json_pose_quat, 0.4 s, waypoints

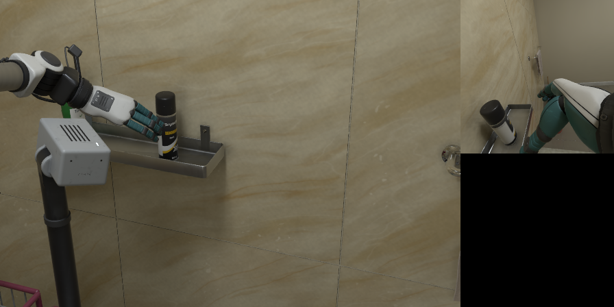R 246 520 1206, 10 66 -75, 99 -15 0, 96, tips 15 -12 123, 21 106 124, 4 107 125, -13 107 122. Camera 970 -799 1944, -32 82 -48, 94 35 -1
{"arm": {"position": [0.246, 0.520, 1.206], "rotation": [0.230, -0.710, -0.608, -0.271], "gripper": 0.096, "thumb": [0.015, -0.012, 0.123], "index": [0.021, 0.106, 0.124], "middle": [0.004, 0.107, 0.125], "ring": [-0.013, 0.107, 0.122]}}

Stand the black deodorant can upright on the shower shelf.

{"done": true}
